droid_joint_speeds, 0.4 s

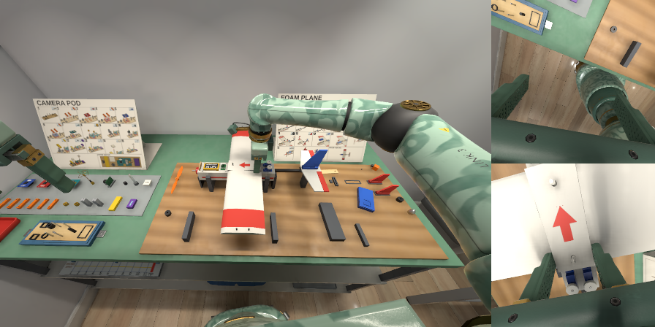R joints 95 23 -97 79 119 -95 5, 546 -105 140, 1 3 -100, 99 -15 0, 48. L joints 138 74 -109 122 154 -126 93, 365 342 330, 0 0 -100, 0 -100 0, 110. Torso joints 328. Base. Head -8 46. Camera 150 -11 565, 69 -10 -72, -14 -99 0

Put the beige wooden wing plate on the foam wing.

[0.00, 0.00, 0.00, 0.00, 0.01, 0.00, 0.00, 0.45, 0.00, 0.00, 0.00, 0.00, 0.00, 0.00, 0.00, 0.00, 0.000, 0.000, 0.000, 0.000, 0.00, 0.00]
